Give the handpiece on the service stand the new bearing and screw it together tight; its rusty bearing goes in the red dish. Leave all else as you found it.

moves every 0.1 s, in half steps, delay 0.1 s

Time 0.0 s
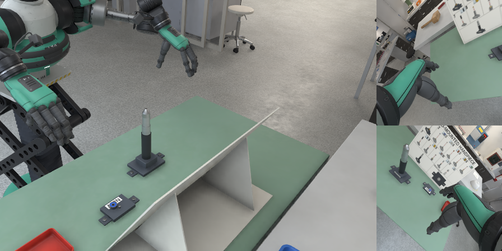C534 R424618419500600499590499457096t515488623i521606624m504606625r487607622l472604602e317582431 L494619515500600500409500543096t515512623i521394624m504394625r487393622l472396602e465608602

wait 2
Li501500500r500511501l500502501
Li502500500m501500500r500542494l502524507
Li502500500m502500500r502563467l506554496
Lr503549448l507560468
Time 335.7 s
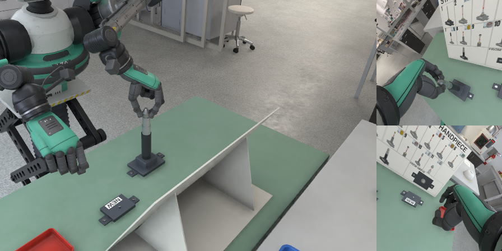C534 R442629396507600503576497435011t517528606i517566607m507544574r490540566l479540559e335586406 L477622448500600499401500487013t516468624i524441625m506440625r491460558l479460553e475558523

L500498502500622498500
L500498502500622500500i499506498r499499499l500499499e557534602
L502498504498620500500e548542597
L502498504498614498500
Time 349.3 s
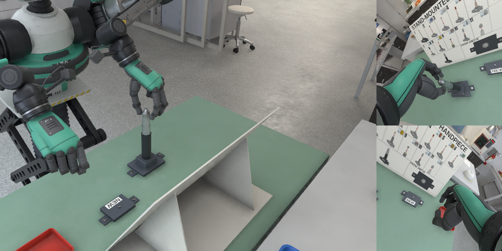C534 R442629396507600503576497435011t517528606i517566607m507544574r490540566l479540559e335586406 L477623448500600500406500535025t515473625i524433625m506433625r490460564l479461558e484559536

L500498500500504500500i500505500
L500498500t500495500i500505500m500505500
Lt500501500i500505500m500506500
Li500505500
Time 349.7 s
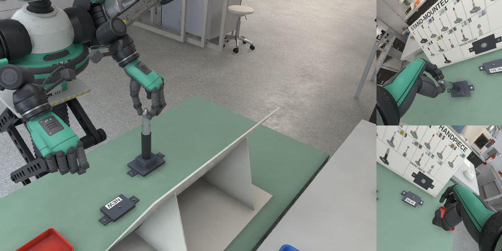C534 R442629396507600503576497435011t517528606i517566607m507544574r490540566l479540559e335586406 L477622448500600500407500536015t515470625i524440626m506439626r490460566l479461560e484559537

Li500506500m500500499
Lt500491498i499502499m500503498
L498500500500502500500t501480494i498506497m500508496r500500497l500500498
L498500500500512500500t502477493i498507497m500510496l501500497
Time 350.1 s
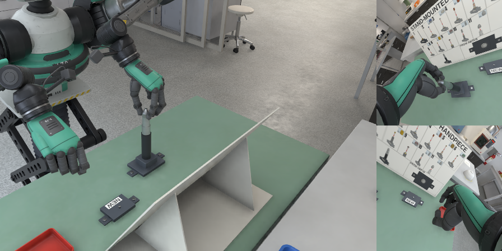C534 R442629396507600503576497435011t517528606i517566607m507544574r490540566l479540559e335586406 L477622448500600500407500536014t515470625i524442626m506440625r490460566l479461560e485559537

L500498500500524500500t502480493i499508497r500500497e506500519
L500498500500530500500i499509497r500500497l501499497
L500498500500530500500r500500497
L500498500500530500500t499481493r500500497l500500498
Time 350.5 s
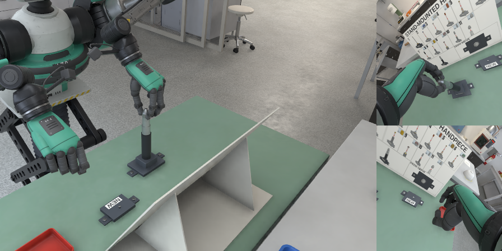C534 R442629396507600503576497435011t517528606i517566607m507544574r490540566l479540559e335586406 L477623448500600500416500554012t518468624i524442625m507441625r490460561l479460555e487560541

L500498500498530500500t498478492i498510496m499510495r500500497l500500498
L500498500498530500500t498476491i497512495m499511495l500500498
L500498500500528500500t498473489i497513494m499512494r500499497l500499498
L500498500500520500500t497473489m500511495l500499498
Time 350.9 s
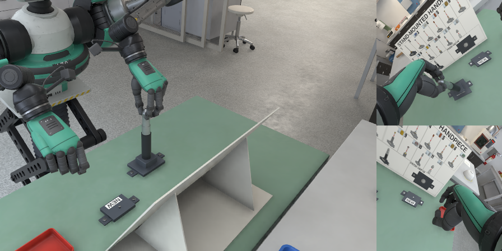C534 R442629396507600503576497435011t517528606i517566607m507544574r490540566l479540559e335586406 L477623448500600500428500569011t519468624i524441625m506442625r490460559l479460553e489563545

L500498500500514500500t496474489
L500498500500510500500t495474489r500499499l500499499
L500498500498510500500e501500508
L500498500498510500500
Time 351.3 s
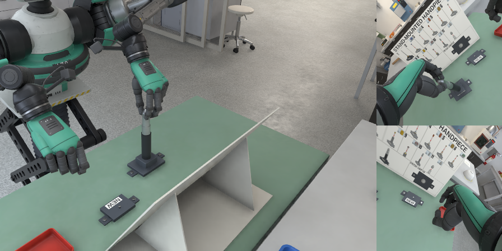C534 R442629396507600503576497435011t517528606i517566607m507544574r490540566l479540559e335586406 L477623448500600500435500576011t520467624i523441625m506442625r490459557l478459551e490564547

L500498500500510500500t493474489m499510495r499498499
L500500500500500500500
hold
hold
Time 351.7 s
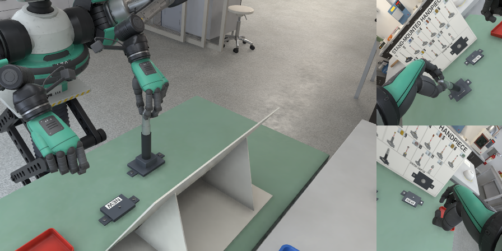C534 R442629396507600503576497435011t517528606i517566607m507544574r490540566l479540559e335587406 L477623448500600499437500577011t519467624i523441625m506442625r490457556l478458551e491564548

Lt492474489i498513495
hold
Lt495477491i498512496m500510496
L500498500500494500500t497489496i499505498m500505498
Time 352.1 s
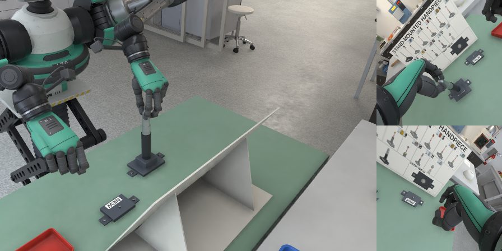C534 R442629396507600503576497435011t517528606i517566607m507544574r490540566l479540559e335587406 L477623448500600499437500577011t518467624i524441625m506442625r490457556l478458551e490564548

L500498502502488500500t501500500i499500500m500501500
L500498502502486500500t500501500i500499500m500499500
L500498502500488500500t500501500i500498500
L500496500500490500500t499501499i500498499m500498499
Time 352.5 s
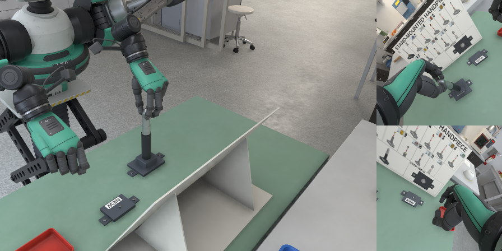C534 R442629396507600503576497435011t517528606i517566607m507544574r490540566l479540559e335587406 L477622448500600500431500572015t519470625i524440625m506440626r490457556l478458551e490563547

L500492500500492500500t500503500i500496500m500496500
L498488500500510500500t498508500i500492501m500490500r500502504l500502504
L498486500500536500500t497508500i500493500m500492500r500501504l500501503
L500484502500552500500t497504500r500502507l501502505e515516538
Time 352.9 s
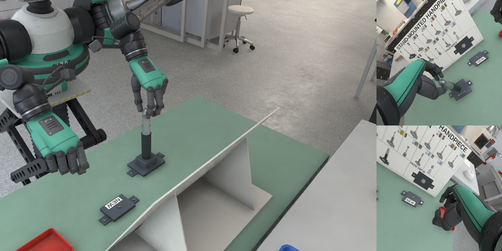C534 R442629396507600503576497435011t517528606i517566607m507544574r490540566l479540559e335587406 L477621448500600500433500574027t518475624i524433626m506433625r490458558l478460553e489563547

L502482502500556500500t498500500i500498500r500500504l501500503e512516535
L500482500498556500500r500500503l500500503
L500484500498556500500t499499500r500500502l500500502
L500484500500556500500r500500502
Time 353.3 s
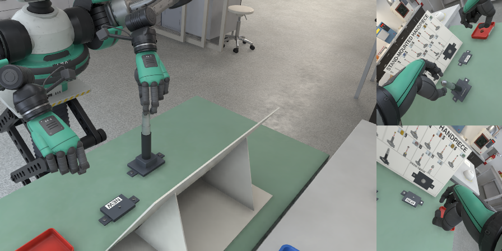C534 R442629396507600503576497435011t517528606i517566607m507544574r490540566l479540559e335587406 L477617448500600500473500596032t516477624i524430625m506431625r490459563l478460558e493568555

L500482500500556500500r500500502l501500501
L500486500498540500500m501500500l501500501
Lr500501501
hold
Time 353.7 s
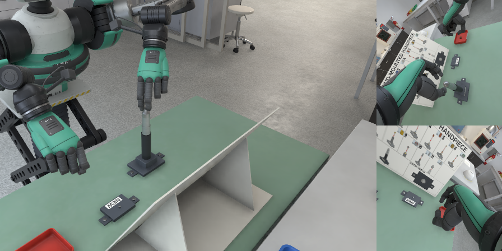C534 R442629396507600503576497435011t517528606i517566607m507544574r490540566l479540559e335587406 L477614448500600500501500600031t515477624i524430625m506431625r490459565l479460559e495573555

hold
L511496511e499496508
L529492523500502500500e501500522
L553496540e505514540
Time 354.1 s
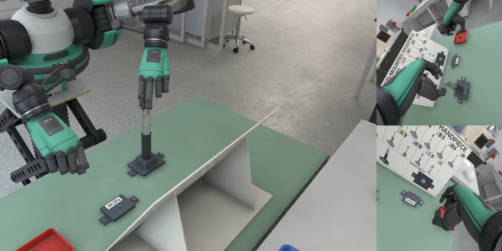C534 R442629396507600503576497435011t517528606i517566607m507544574r490540566l479540559e335586406 L479614450500600500501500600031t515477624i524430625m507431625r490460566l479461559e495573556

L571506554500504500500e507526554
L582514562500504500500e503526560
L587520564500504500500
L587520564500504500500
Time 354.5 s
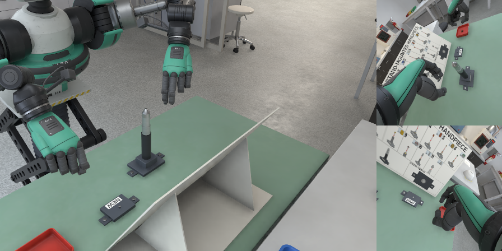C534 R442629396507600503576497435011t517528606i517566607m507544574r490540566l479540559e335586406 L494616461500600500504500600031t515477624i524430625m507431625r490460566l479461559e496577567

L585522564502504500500
L587522564502504498500
L587522564500504498500e496518535
L584520562500504500500
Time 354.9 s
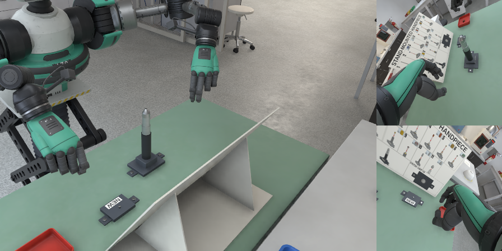C534 R442629396507600503576497435011t517528606i517566607m507544574r490540566l479540559e335586406 L513620474500600500507500600031t515477624i524430625m507431625r490460566l479461559e496584577

L578518559
L558514545502502500500
L538510530
L518504512500502498500
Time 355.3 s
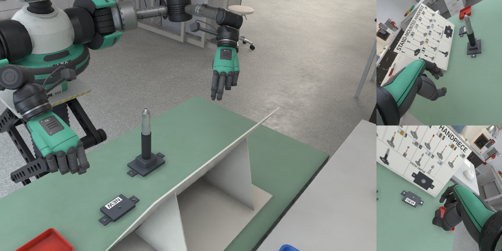C534 R442629396507600503576497435011t517528606i517566607m507544574r490540566l479540559e335587406 L529624486499600500509500600031t515477624i524430625m507431625r490460566l479461559e495588582

L504500503
hold
hold
L489496491t500499500i500501500
L475490481
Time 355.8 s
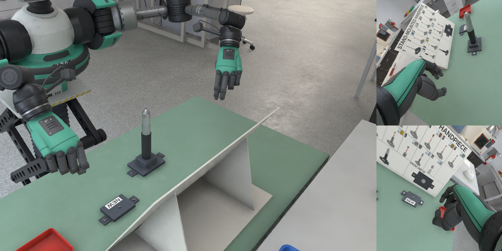C534 R442629396507600503576497435011t517528606i517566607m507544574r490540566l479540559e335587406 L529624486500600500510500600031t515477624i524430625m507431625r490460566l479461559e495588583

L456478467
L438470455e502480486
L427466447e503474477
L422466443e502472469
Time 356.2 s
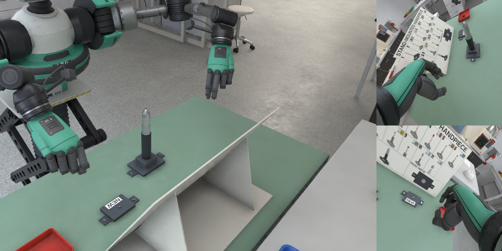C534 R442629396507600503576497435011t517528606i517566607m507544574r490540566l479540559e335587406 L521621480500600500510500600030t515476624i524431625m507431625r490460566l479461559e496586580

L422464443500500502500
L424466443
L424466443
L420470443e498468454
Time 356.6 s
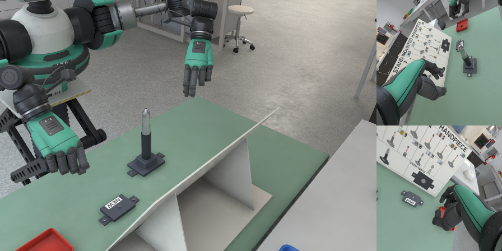C534 R442629396507600503576497435011t517528606i517566607m507544574r490540566l479540559e335587406 L504613468500600501509499600030t515476624i524431625m507431625r490460566l479461559e496580573

L420480443
L420494441
L425508445
L436520452
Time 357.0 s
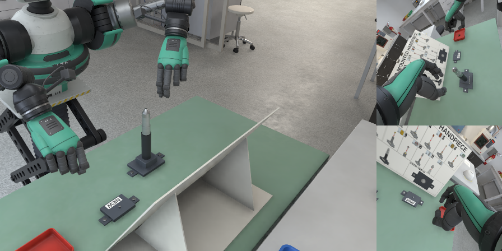C534 R442629396507600503576497435011t517528606i517566607m507544574r490540566l479540559e335587406 L487609456500600501509499600030t515476624i524431625m507431625r490460566l479461559e496574562

L458526469e497492474
L480526486
L494516499
hold
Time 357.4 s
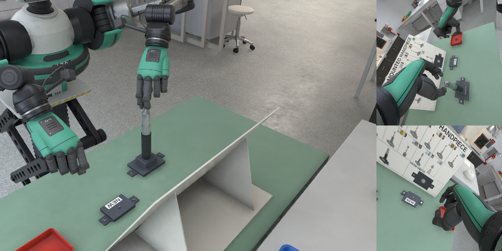C534 R442629396507600503576497435011t517528606i517566607m507544574r490540566l479540559e335587406 L477614448500600500509500600030t515476624i524431625m507431625r490460566l479461559e495573555

hold
hold
L500508500t500498500i500501500m500502500
L500516500t500494499i500503499m499503499
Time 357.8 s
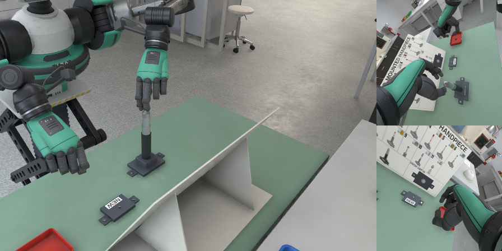C534 R442629396507600503576497435011t517528606i517566607m507544574r490540566l479540559e335587406 L477615449500600500509500600030t515476624i524431625m507431625r490460566l479461559e495573556

L500524500t500499500i500501500m500501500
L500528500
L500526500
L500518500
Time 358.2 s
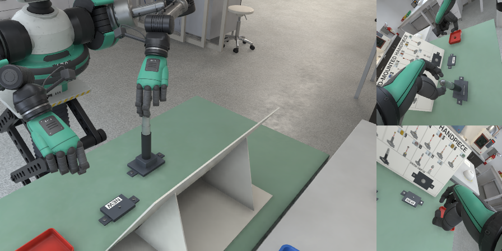C534 R442629396507600503576497435011t517528606i517566607m507544574r490540566l479540559e335587406 L477621449500600500509500600027t515474624i524432625m507432625r490460566l479461559e496575555

L500510500
hold
hold
hold
L500500502500502500500
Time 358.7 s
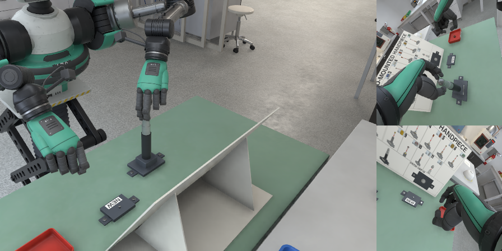C534 R442629396507600503576497435011t517528606i517566607m507544574r490540566l479540559e335587406 L477622448500600500509500600027t515474624i524432625m507432625r490460566l479461559e496576555

Lt500498500i500503500m500502500
L500498500500502500500t500496500i500505500m500505500
L500498500500502500500t500496500i500505500
L498500500500502500500t500496500i500505500m500505500
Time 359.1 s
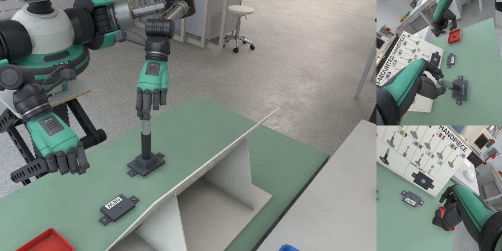C534 R442629396507600503576497435011t517528606i517566607m507544574r490540566l479540559e335587406 L477622449500600500511500599021t515471624i524436626m507435625r490460566l479461559e496576555

Lt500496500i500505500m500505500
Lt500501500i500506500m500505500
Lt500499500i500502500m499500500
Lt501488497i499506498m499504498r500500499
L500500502500502500500t502476492i498510496m499509496r500500497l500500497
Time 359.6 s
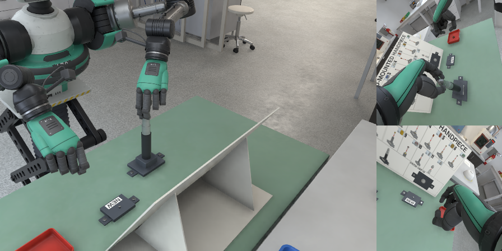C534 R442629396507600503576497435011t517528606i517566607m507544574r490540566l479540559e335587406 L477622448500600500512500599016t515470625i524440626m506440625r490460566l479461559e496576555

L500498502500512500500i498510496m500509496
L500498500500522500500i497512496m500510496r500500497l501500497
L500498500500528500500i497513495r500500497l501499498
L500498500500530500500t503478492l501499498e503514494
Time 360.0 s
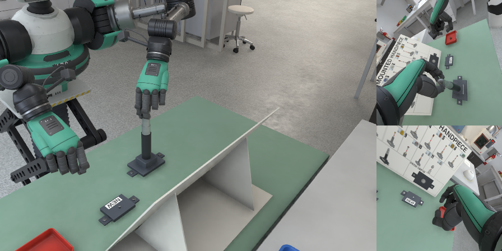C534 R442629396507600503576497435011t517528606i517566607m507544574r490540566l479540559e335587406 L477623449500600500522500597012t515467624i524440626m506441625r490460562l479460556e497579555

L500498500500530500500t502478492r500500497l500500498
L498498500500530500500t501477492i497514495l500500498
L498498500500530500500t499477491r500499497l500500498
L498498500500530500500t498475490i497515494m500510495l500499498
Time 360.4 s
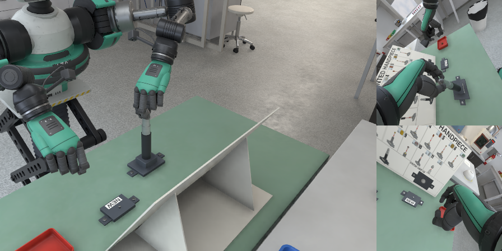C534 R442629396507600503576497435011t517528606i517566607m507544574r490540566l479540559e335587406 L477623449500600500541500591011t518467624i524440626m506442625r490460559l479460553e497581552

L498498502500530500500t498473488i497517493m500511494r500499498e500510484
L498498502500530500500t498472488r500499499l500499499
L496498502500530500500t497473488i497518493
L496498502500528500500t496473488r500499499
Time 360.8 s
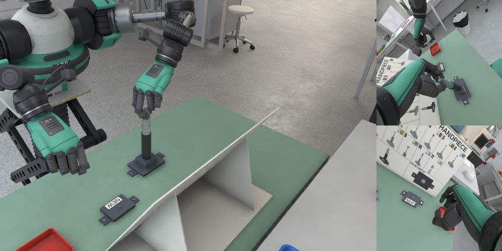C534 R442630396507600503576497435011t517528606i517566607m507544574r490540566l479540559e335587406 L477623448500600500562500578010t519466624i524440626m506442625r490459557l478459551e497585548

L496498502500518500500
hold
Lt495473488r499499499
hold
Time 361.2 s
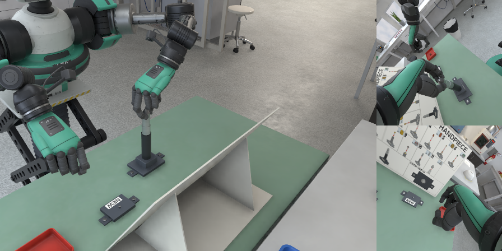C534 R442630396507600503576497435011t517528606i517566607m507544574r490540566l479540559e335587406 L477623448500600499570501571010t519466624i525440626m506442625r490458556l478458551e497586546

hold
L496498502502508500500t495473488i496517493
L496498502502518500500
L496498502502524500500e496498480
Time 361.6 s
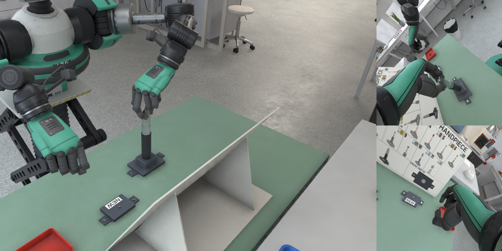C534 R442629396507600503576497435011t517528606i517566607m507544574r490540566l479540559e335587406 L477623448500600500572500570010t518466624i524440626m506442625r490457556l478458551e497586546

L496498502500522500500
L498498502500498500500t494473488
hold
hold
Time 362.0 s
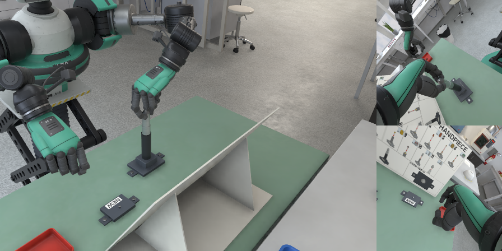C534 R442630396507600503576497435011t517528606i517566607m507544574r490540566l479540559e335587406 L477623448499600499578501562011t518466624i524440626m506442625r490457556l478458551e497586544

hold
hold
L496498502502492500500t496477491i498515495m500509496
L494498503502486500500t497490497i499506498m500504498
L494498503502486500500t501500500i500499500m500499500
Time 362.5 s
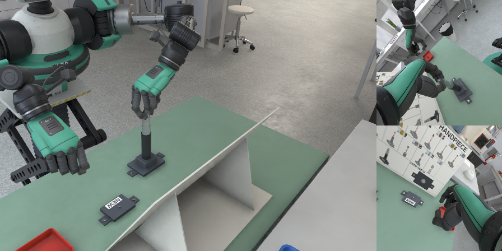C534 R442629396507600503576497435011t517528606i517566607m507544574r490540566l479540559e335587406 L477623448500600500575501566011t517466624i524440626m506442625r490457556l478458551e497586545

L496498502502490500500t500501500i499498500
L496494502500490500500t501501500i499498500m500498500
L498490502500490500500t500501500i499498500m500498500
L498478500500490500500t500503500i500495500m500496500r500500501
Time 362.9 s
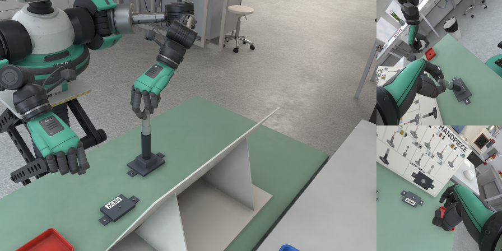C534 R442629396507600503576497435011t517528606i517566607m507544574r490540566l479540559e335587406 L477622449500600500569500572016t517469625i524438626m506439625r490457556l478458551e497585546

L502468502500490500500t499508499i500492499m500491499r500501502l500500503
L516464514500486500500t499507500m500492500r500502506l500501503
L536466528500480500500t499504500i500497500m500495500r500501504l501502506
L560482545500478500500l501501503
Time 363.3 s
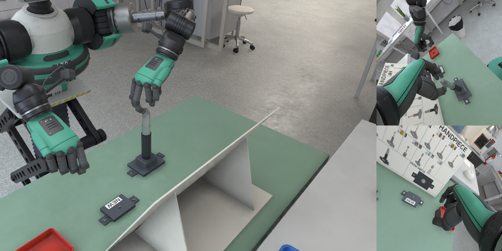C534 R442629396507600503576497435011t517528606i517566607m507544574r490540566l479540559e335587406 L478616450500600500563500578030t516476624i523431625m506431625r490459559l478459553e497583549

L578498557500476500500r501502503l500500503e504504566
L584510562500474500500t499499500r501502503l500500502e502506566
L584514562500472500500r500501503e498508569
L582520562500472500500r500499503l501501502e496510565
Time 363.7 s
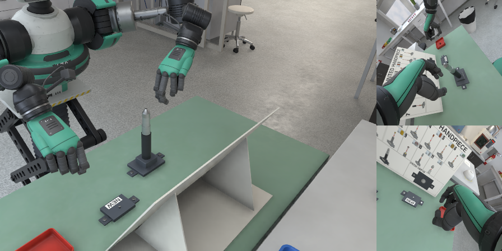C534 R442629396507600503576497435011t517528606i517566607m507544574r490540566l479540559e335587406 L493615460500600500548500588032t516477624i523430626m506430625r490461563l478460558e498583562

L582522562502472500500r500499501
L582520562502474500500r500499501
L582522562500474500500
L580522561500474498500
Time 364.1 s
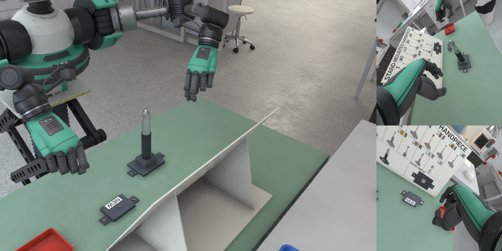C534 R442629396507600503576497435011t517528606i517566607m507544574r490540566l479540559e335587406 L511619473500600500529500596031t515476624i523430626m506430625r490460565l479461559e497586574

L575520555502476498500
L558514541502482500500
L535508526500490500500e497498510
L516502512500494498500
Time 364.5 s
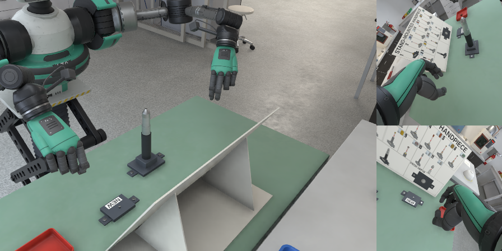C534 R442629396507600503576497435011t517528606i517566607m507544574r490540566l479540559e335587406 L528624485499600500511500599031t515476624i523430626m506430625r490460566l479461560e496589582

L504500503
hold
hold
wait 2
L498498498
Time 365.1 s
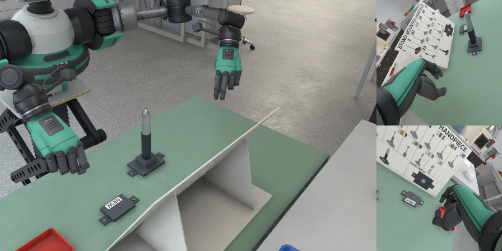C534 R442629396507600503576497435011t517528606i517566607m507544574r490540566l479540559e335587406 L529624486500600500509500600031t515476624i523430626m506430625r490460566l479461560e495589583

hold
hold
hold
hold
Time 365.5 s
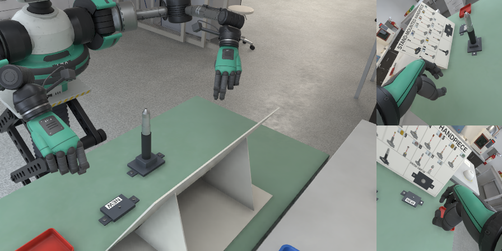C534 R442629396507600503576497435011t517528606i517566607m507544574r490540566l479540559e335587406 L529624486500600500509500600031t515476624i523430626m506430625r490460566l479461560e495589582

hold
hold
hold
hold
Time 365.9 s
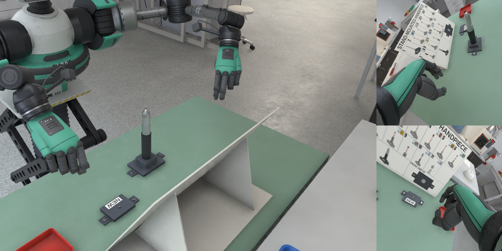C534 R442629396507600503576497435011t517528606i517566607m507544574r490540566l479540559e335587406 L529624486500600500509500600031t515476624i523430626m506430625r490460566l479461560e495589582

hold
hold
hold
hold
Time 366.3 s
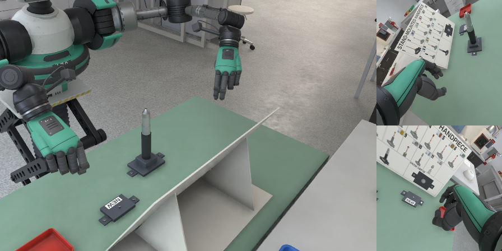C534 R442629396507600503576497435011t517528606i517566607m507544574r490540566l479540559e335587406 L529624486500600500509500600031t515476624i523430626m506430625r490460566l479461560e495589582

done
